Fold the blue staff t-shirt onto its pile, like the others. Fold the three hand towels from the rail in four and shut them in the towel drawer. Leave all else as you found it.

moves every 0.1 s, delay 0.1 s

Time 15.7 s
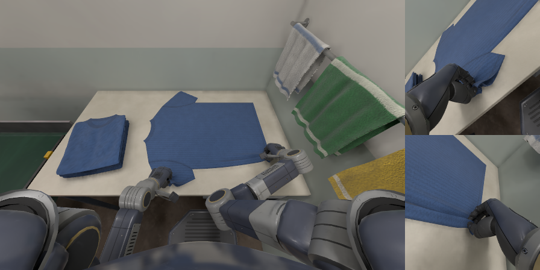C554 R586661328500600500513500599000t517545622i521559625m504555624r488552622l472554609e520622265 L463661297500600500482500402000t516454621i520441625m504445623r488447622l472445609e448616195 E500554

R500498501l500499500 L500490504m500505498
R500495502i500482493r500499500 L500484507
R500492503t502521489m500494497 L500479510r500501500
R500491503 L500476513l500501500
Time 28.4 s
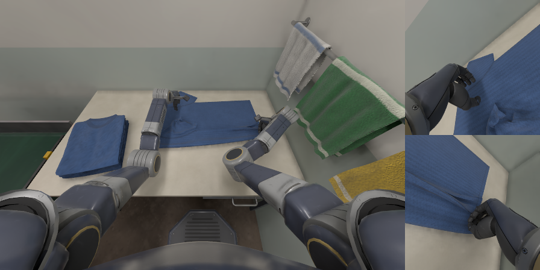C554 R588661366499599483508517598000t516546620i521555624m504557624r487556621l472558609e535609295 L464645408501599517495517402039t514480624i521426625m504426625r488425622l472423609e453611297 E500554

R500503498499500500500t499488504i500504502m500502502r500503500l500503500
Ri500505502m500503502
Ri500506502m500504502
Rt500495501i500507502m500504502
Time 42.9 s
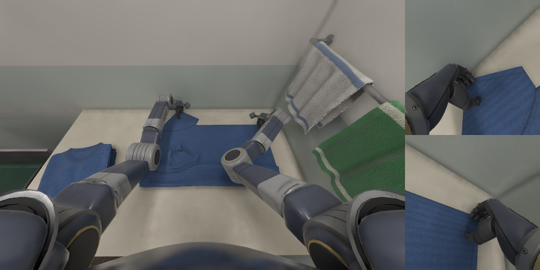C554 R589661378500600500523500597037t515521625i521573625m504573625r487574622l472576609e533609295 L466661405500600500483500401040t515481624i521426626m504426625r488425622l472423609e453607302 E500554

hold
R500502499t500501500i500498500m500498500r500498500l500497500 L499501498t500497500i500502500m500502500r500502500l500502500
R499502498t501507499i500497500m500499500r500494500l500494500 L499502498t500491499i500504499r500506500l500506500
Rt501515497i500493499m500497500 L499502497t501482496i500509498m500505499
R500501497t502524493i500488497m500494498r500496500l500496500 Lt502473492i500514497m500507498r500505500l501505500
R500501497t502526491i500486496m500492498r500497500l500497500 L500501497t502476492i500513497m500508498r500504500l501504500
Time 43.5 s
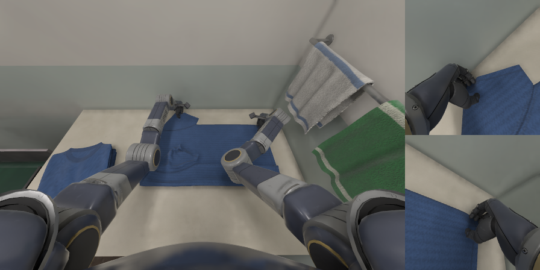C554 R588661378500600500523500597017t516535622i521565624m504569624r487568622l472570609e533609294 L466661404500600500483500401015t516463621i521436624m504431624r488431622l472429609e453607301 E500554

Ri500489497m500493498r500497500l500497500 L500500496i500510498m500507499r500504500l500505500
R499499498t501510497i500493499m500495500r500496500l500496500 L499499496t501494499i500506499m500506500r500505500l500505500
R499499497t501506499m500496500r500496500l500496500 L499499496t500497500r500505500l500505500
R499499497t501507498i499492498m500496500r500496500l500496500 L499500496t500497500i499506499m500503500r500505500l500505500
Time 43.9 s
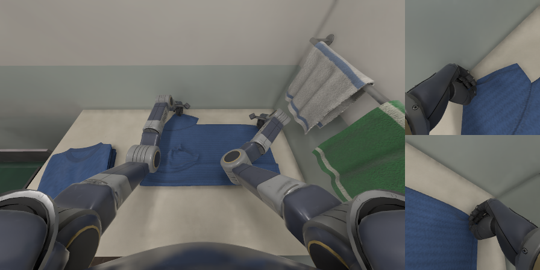C554 R588662377500600500523500597000t517548618i521560624m504562623r487563622l472565609e533610294 L466662403500600500483500401000t517453618i521440623m504439623r488437622l472435609e453608300 E500554

R499500497t501506498r500496500l500496500 Lt500498500m500502500r500504500l500504500
Rt501504499m500497500r500496500l500496500 L500500497t500497499i499507498m500503500r500503500l500503500
R500500498t501503499i500492498r500497500 L499500496t500496499i500508498r500503500l500502500
R500500497t501506498i500490497m500498500r500498500l501498500 Lt501493497i500510497m500503499l500502500
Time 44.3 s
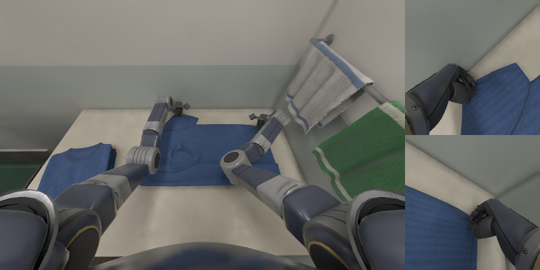C554 R588662376500600501523499597000t516549619i521560624m504558623r487559622l472560609e532610293 L466661402500600500483500401000t516453619i520441624m504442623r488442622l472440609e453609299 E500554

R499500497t502511495i500488496m500497499r500498500l501498500 L499501497t501488495i500512496m500504499r500502500l500502500
R499500497t502512495i499487496m500497499 L500501496t501487495i499513496m500504499r500502500l500502500
Rt502512494m500497499r500498500l500498500 Lt501487494i499514495
R500500498t502513494i499486495m500497499r500498500e499497503 L500501497t501486494i499515495m501504499r500502500l500502500
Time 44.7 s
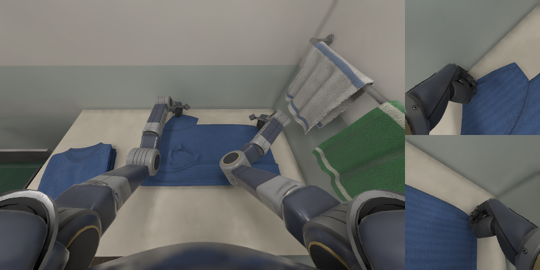C554 R588661376500600501523499597000t516550619i521559625m504556623r488556622l473558609e532611293 L466661402500600501483501401000t516453620i520441625m504444623r488444622l472442609e453610298 E500554

R500501497i499485494m500496499r500498500l500498500 L499501496t502485493i500516494m501505499r500502500l500502500
Rt502514493
Rr500498500l500498500 Lt502484492i500517494m500505498r500502500l501502500
Lm500505498
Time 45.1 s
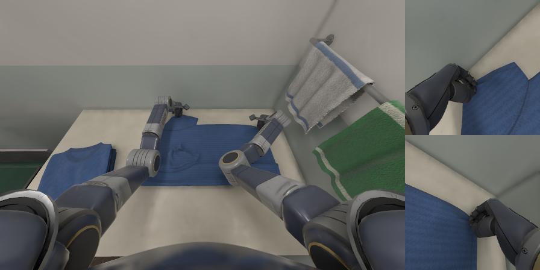C554 R588661375500600501523499597000t516550619i520559625m504554623r487554622l472556609e531610293 L466661401500600501483501401000t517453620i522441625m504445624r488447622l472445609e453611298 E500554

Rt503514493i500484494m501497499
L500502498m500505498r500501500l500501500
Ri499484494 Lt501483492i498517493
R499501499t502515492m500497499 Lr500501500
Ll500501500
Rr500499500l500499500 Lm501505498r500501500
Ri499484494
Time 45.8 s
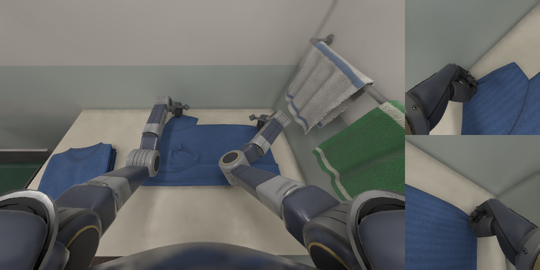C554 R588661375500600501524499597000t516550620i521558625m504553623r487553622l472555609e531610293 L465661401500600501484501401000t518452620i523442626m504446624r488449622l472447609e453611298 E500554

R500500499 L501500498
R500499498m500497499 L501498497
R500498498t502516492 L500493496t501483491
R500496497i498484494 L500488494
R500493496m500497499 L500484493
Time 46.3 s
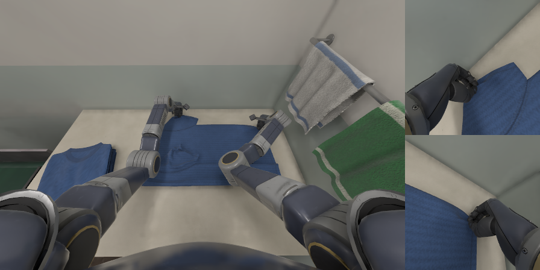C554 R588661374500600500523500597000t516550620i521558626m504552623r488552622l472554609e531610292 L466659399500600500483500401000t518452620i523442626m504446624r488449622l472447609e453612296 E500554

R500493496t502517491i499483493r500499500l500499500 L500484491
R500493496 L500484491
R500493497m500497499 L500485491
R500494497t503514493r500499500l500499500 L500487492i497518493
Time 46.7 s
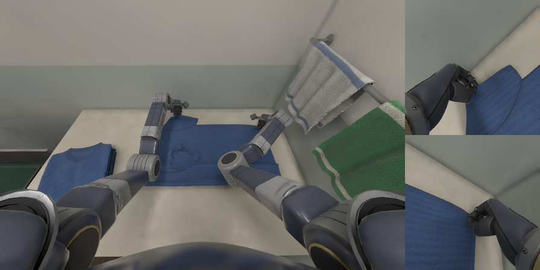C554 R588658373500600500523499597000t515553619i523555625m504552623r488551622l472553609e530610292 L466652396500600500484500401000t518452620i523442626m504447624r488449622l472447609e453614294 E500554

R499495496 L500489492
Rt500491506i498497501m500499503r500496500l500496500 L500491494
R500498498m500499502 L500494495
Rt500491504i498494499r500501500l500501500 Lm500505498l500501500
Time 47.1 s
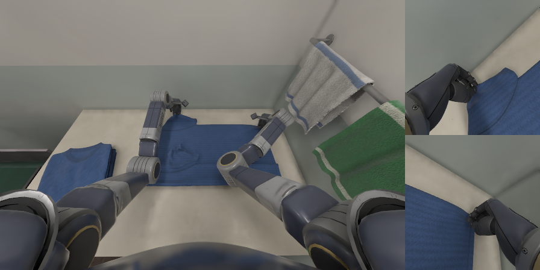C554 R588657372500600500523500597000t515550623i522557627m504551625r487548622l472550610e530610292 L466648394500600500483500401000t517452620i522442626m504447624r488449622l472447609e452616293 E500554

Rt501503499i499491497m501498499
R500499499t501499500i499493498m501499500
Ri499494498 Lr500501500
Rt500497500i499495498m499500500 Lt501482491
hold
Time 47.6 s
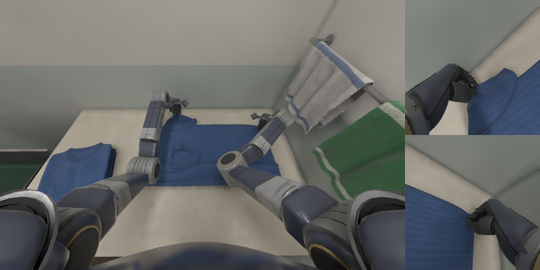C554 R588656372500600500523500597000t515549623i522556627m504550625r487551622l472553610e530610292 L466648393500600500483500401000t517452620i522442626m504447624r488449622l472448609e452616293 E500554

hold
Ri500496499 Li498519492
Rm500501500
R500499499500501500500t500498500
R500499499500502500500
R499499500500505500500t500496500i500498499m500502500r500501500l500501500
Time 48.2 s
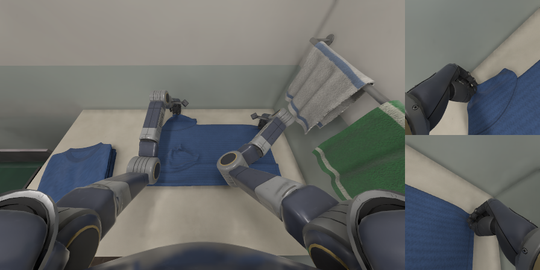C554 R588656372500600500524500597000t515548622i522555626m503550625r487551622l472553610e529610292 L466648393500600500483500401000t517452621i522441626m504447624r488450622l472448609e452616293 E500554

R499499501501508500500t499493502i500500499m500504501r500503500l500503500
R499499502501511500500t499485502i500510501m500509501r500509500l500506500
R499499502500514500500t499489502i500504500m500506501r500505500
R498499503500515500500t500488501i499508500m500510500r500507499l500510500
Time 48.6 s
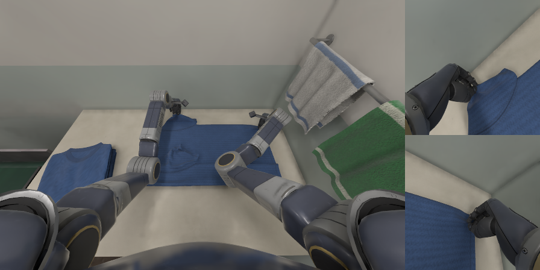C554 R587656373500600501538499593005t514537623i522560627m503556625r487557622l472557609e526609291 L466648394500600500483500401000t517452621i522441626m504447624r488450622l472448609e452616293 E500554

R498499503500515499500t501496500i499501499m500504500r500503500l501505500
R498499502500515499500t501492500i499507500m500509500r500509500l500509500
R499499502501515500500t501498500i500502500m500503500r500504500l500503500
R499499502501515500500t500493501i500508500m500508500r500509500l500508500e494492504
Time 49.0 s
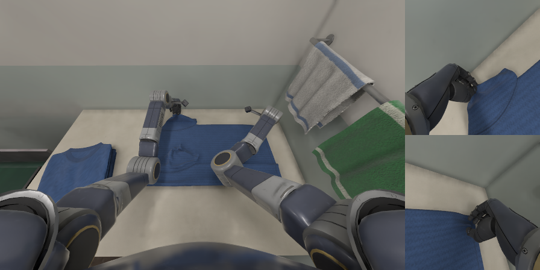C554 R587656375501600501558499581021t515529624i521565626m503564626r487564622l472567610e523607292 L466648393500600500483500401000t517452621i522441626m504447624r488450622l472448609e453616293 E500554

R499499501500515500500t500498501i500502500m500502500r500503500l500502500
R499499501500515500500t500493501i499507500m501507500r500507500l500507500
R499499501500514499500t500499500i499500500m501501500r500501500l500501500
R500501501500513499500t500494500i500505500m500506500r500506500l500506499
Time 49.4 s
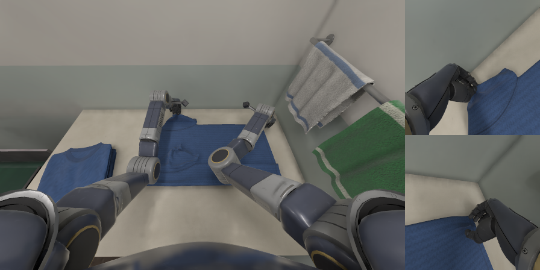C554 R586656376501600501575498566033t515523625i521571626m504571626r487571622l472573610e522604293 L466648393500600500483500401000t517452621i522441626m504447624r488450622l472448609e453615293 E500554

R500502501501513500500t501500500i500500499m500500499r500501500l500501499
R500502501501513500500t500494500i500506500m500505500r500506500l500506500
R499502501500512500500t500499500i500501500m500501500r500501500l501501500
R499503500500509500500t500496500i500504500m500504500r500504500l501504500
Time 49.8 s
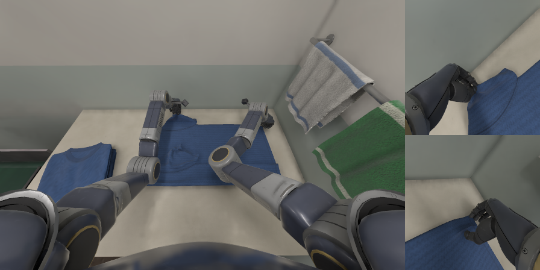C554 R586657377502600501587497550040t515519625i521574626m504574625r487575622l472577609e523603294 L466648393500600500483500401000t517452621i522441626m504447624r488450622l472448609e453616293 E500554

R500503499500506500500m500503500
R500504498500503500500
R500504499
R500504499
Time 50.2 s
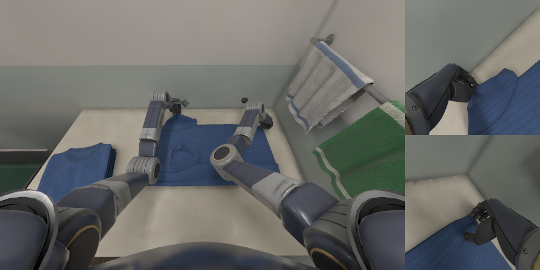C554 R586659377502600501590497543045t515517625i521577626m504577625r487578622l473580609e524604295 L466648393500600500483500401000t517452621i522441626m504447624r488450622l472448609e453616293 E500554

R500503499
R500503499
R500503499
R499502499
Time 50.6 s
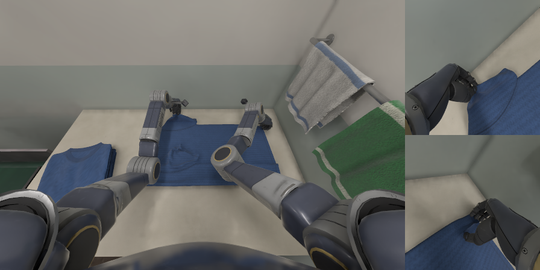C554 R586661377502600501590497543045t515517625i521577626m504577625r487578622l473580609e525604294 L466648393500600500483500401000t517452621i522441626m504447624r488450622l472448609e453616293 E500554

R500502499
hold
Rt501499500
hold
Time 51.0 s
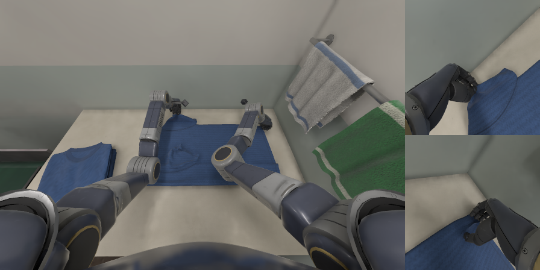C554 R586661377502600501590498543046t514516624i521577626m504577625r487578622l473580609e525604295 L466648394500600500483500401000t517452621i522441626m504447624r488450622l472448609e453616293 E500554

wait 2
R499502498t501500500i500499500r500497500l500497500
Rt501506499i500496499m500498499r500493500l500494500
Rt501512498i500493499m500497499
Rt501515498i500492499m500496500l500496500
Rt501515497i500493499m500495500r500498500l500497500
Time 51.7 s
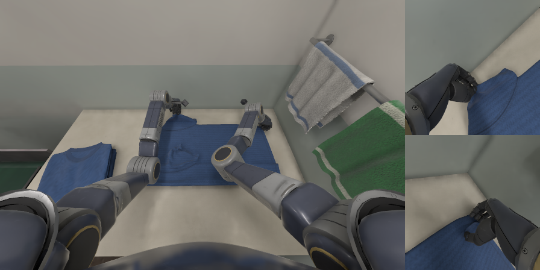C554 R586661377502600501590498543035t515524623i521571625m504575624r487572622l473574609e525604295 L466648394500600500483500401000t517452621i522441626m504447624r488450622l472448609e453615293 E500554

R500501498t501513497i500493499m500494499r500497500l500496500
Rt501507499r500495500l500496500
R499500498t500500501i500498500m500497500r500495500l500496500
Rm500498501r500496500l500496500
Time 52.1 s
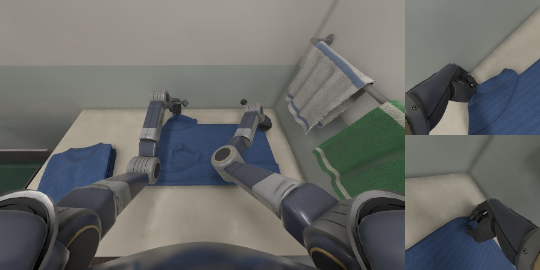C554 R586661377502600501590497543015t516536621i521564624m504569624r487567622l473569609e524605294 L466648394500600500483500401000t517452621i522441626m504447624r488450622l472448609e453615293 E500554

Rt500497502m500498501r500497500l500496500
R499500498t500499501i500499501m500498501r500497500
Rt500501500i500498500m500497500l500498500
Rt500501500r500497500l500498500
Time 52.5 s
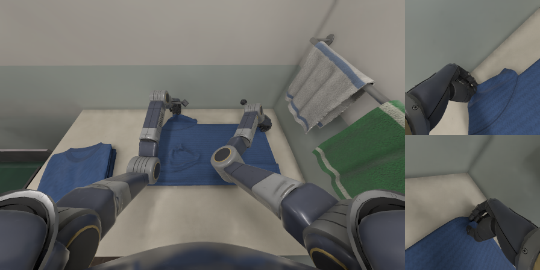C554 R586661377503600501590497543016t516535623i521564625m504567625r487563622l473565609e524605294 L466648394500600500483500401000t517452621i522441626m504447624r488450622l472448609e453616293 E500554

Rt500501500i500498500m500497500l500497500
R499500499t500502500i500498500r500498500
Rt500505499i500497500m500498500e499497502
Rt501512496i500493498m500496499r500498500l500499500
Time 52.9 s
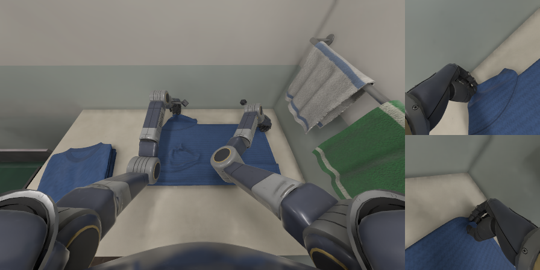C554 R585661377502600501590497543011t516537623i521561624m504564625r487560622l472562609e524604294 L466648394500600500483500401000t517452621i522441626m504447624r488450622l472448609e453616293 E500554

R499500499m500496499l500498500
Rt500505499r500498500l500498500
R500500498t501508497i500495498m500497499l500498500
Ri500494499m500497500r500498500
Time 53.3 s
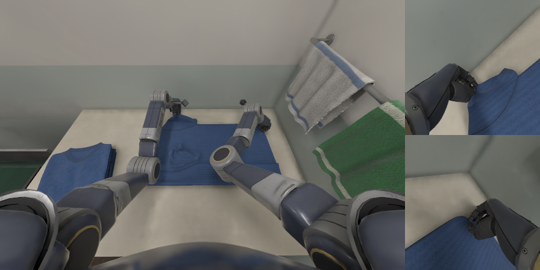C554 R585661376502600501590497543001t516543621i521557623m504560624r487558622l472560609e523604294 L466648393500600500483500401000t517452621i522441626m504447624r488450622l472448609e453615293 E500554

Rt502515493i499490497m500495499l500499500
R499500499t502516492i499488496m500495499r500498500l500498500
R499500499t502517492
Ri499487495m500496499r500498500l500498500
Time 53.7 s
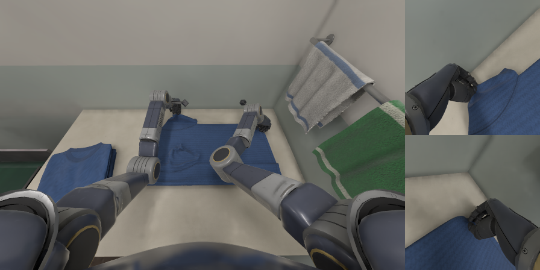C554 R585661376502600501590497543000t516544620i521557624m504557623r487556622l472558609e523604294 L466648394500600500483500401000t517452621i522441626m504447624r488450622l472448609e453615293 E500554

Rt502517492
R499500498t503518492i499486495m501496499r500498500l500499500
Rl500499500
Ri499485494m501495498
Rt503518491i499484494m500494498r500499500l500498500
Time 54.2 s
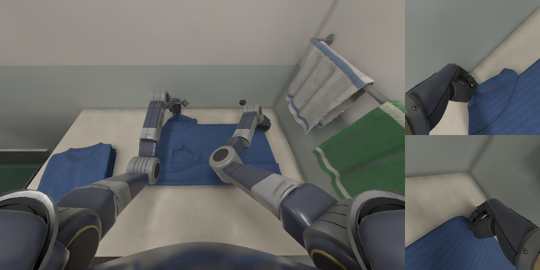C554 R585661376502600501590497543000t515545621i520558625m504556624r487553622l472555609e523604294 L466648394500600500483500401000t517452621i522441626m504447624r488450622l472448609e453616293 E500554

hold
Rt503519491
Ri500484494r500499500
hold
Ri499483494m500494498r500499500
Rt503520490l501499500
Rm501494497r500499500
Rt503521490m501494497
R500500499i500483493r500499500l500499500
R500499498
R500495497m500493497
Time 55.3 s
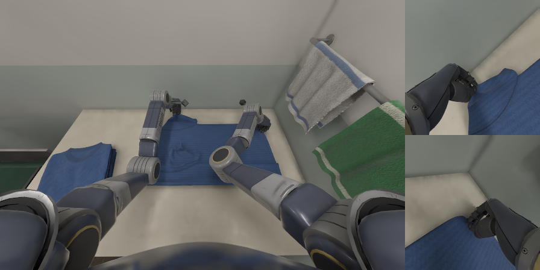C554 R584661376502600501590497543000t516545622i522557626m504555624r487551622l473553609e523604294 L466648394500600500483500401000t517452621i522441626m504447624r488450622l472448609e453615293 E500554

R500492496
R500490495
R501489494r500499500
R501490493
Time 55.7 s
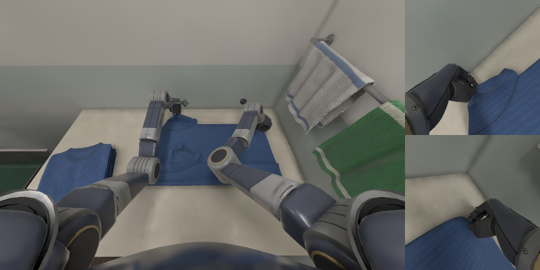C554 R585657374502600501590497543000t516545622i522557626m504555624r487551622l473553609e521604292 L466648393500600500483500401000t517452621i522441626m504447624r488450622l472448609e453615293 E500554

R500491494
R500492495
R500495496
R500497497
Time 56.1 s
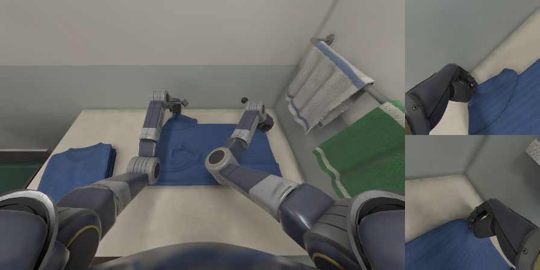C554 R585654372502600501590497543000t516545622i522557626m504555624r487550622l473553609e519604292 L466648393500600500483500401000t517452621i522441626m504447624r488450622l472448609e453616293 E500554

hold
R501499499501501500500
hold
R500500499500500500500
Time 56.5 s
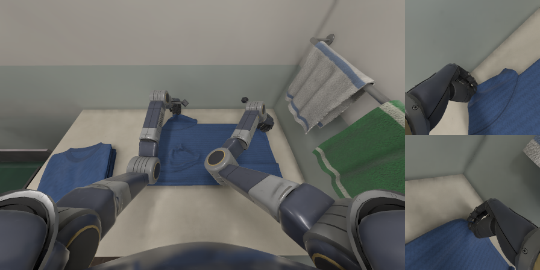C554 R585654372502600502590497543000t516545622i522557626m504555624r487550622l473553609e519604291 L466648393500600500483500401000t517452621i522441626m504447624r488450622l472448609e453616293 E500554

hold
R500499499 L500498498
R501498498 L500496497
R501497497 L500493496501500500500
R500495496 L500490493
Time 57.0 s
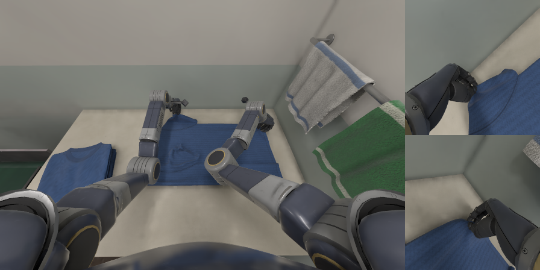C554 R585654372502600502590497543000t516545622i522557626m504555624r487550622l473553609e519604291 L466647393500600501483501401000t517452621i522441626m504447624r488450622l472448609e453616292 E500554

R500494495501500500500 L500487489
R500493494 L500483486501500500500
R500492493 L500481484
R500492492501500500500e495496499 L501481484501499500500
